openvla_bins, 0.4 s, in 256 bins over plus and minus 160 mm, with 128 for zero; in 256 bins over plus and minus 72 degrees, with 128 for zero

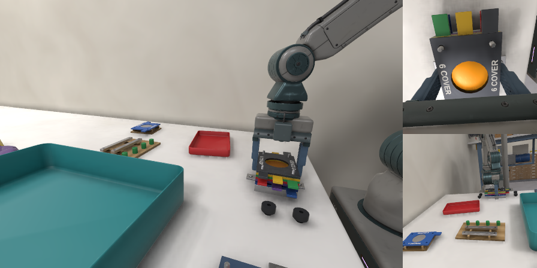R 173 77 444, -1 96 28, 95 10 -30, 84. Base. Camera 231, 2 -96 -28

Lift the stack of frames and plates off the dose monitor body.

128 101 120 128 128 128 162 128 128 128
